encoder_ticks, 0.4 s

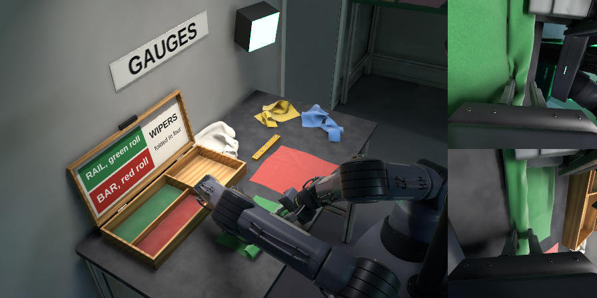R joints -74 78 -57 129 -32 -31 -11, 442 -57 29, 61 5 -79, 79 7 61, 21. L joints 1 78 19 54 -17 103 -58, 447 71 29, -78 -7 -62, -61 -6 79, 29. Torso joints 493. Base. Camera -66 760 1068, 53 -59 -62, -78 -63 -7
1204,2940,1394,3511,1683,1699,1917,21,2055,2940,2262,2664,1854,3221,1391,29,493,0,0,2048

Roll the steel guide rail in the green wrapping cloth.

1215,2918,1399,3506,1658,1715,1921,14,2050,2934,2262,2650,1852,3230,1389,28,493,0,0,2048
